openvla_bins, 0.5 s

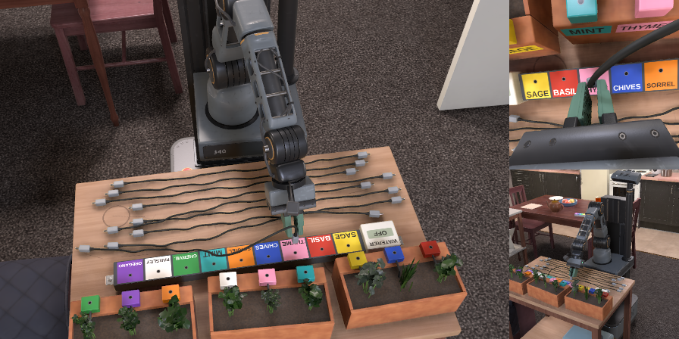R 82 123 1209, 11 92 37, -98 17 -14, 12. Base. Camera 1886, 0 -61 -79

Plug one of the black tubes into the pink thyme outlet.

130 136 136 128 128 128 0 128 128 128
